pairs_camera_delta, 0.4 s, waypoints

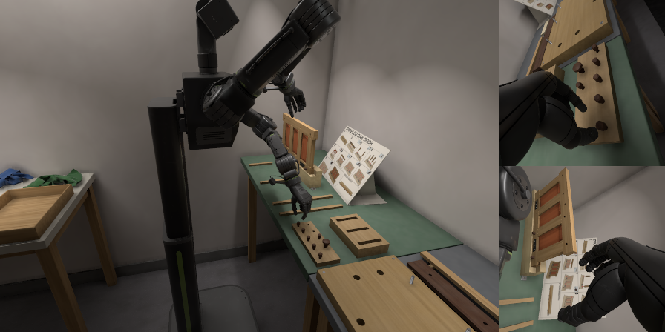R 183 -218 1056, 30 89 34, 40 -44 80, 63, tips 13 2 104, 18 77 105, 3 77 105, -11 77 102, -23 78 90. L 193 189 1004, 1 92 39, -62 -30 72, 15, tips 12 -20 104, 13 -58 105, 5 -37 62, -8 -34 56, -17 -33 50. Base. Camera 640, 0 -92 -39

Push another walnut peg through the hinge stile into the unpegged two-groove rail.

R: position x=+0 y=+0 z=+0 rotation rx=-0.1 ry=+0.0 rz=+0.0 grip=+1 thumb thumb_x=+0 thumb_y=+0 thumb_z=+0 middle middle_x=+0 middle_y=+0 middle_z=+0 ring ring_x=+0 ring_y=+0 ring_z=+0 | L: position x=+0 y=+29 z=+14 rotation rx=-0.3 ry=-0.2 rz=+0.4 thumb thumb_x=+0 thumb_y=+1 thumb_z=+0 index index_x=+0 index_y=+0 index_z=+0 middle middle_x=+0 middle_y=+0 middle_z=+0 ring ring_x=+1 ring_y=+0 ring_z=+0 little little_x=+0 little_y=+0 little_z=-1 | base forward=+0 left=+0 turn_left=+0.0
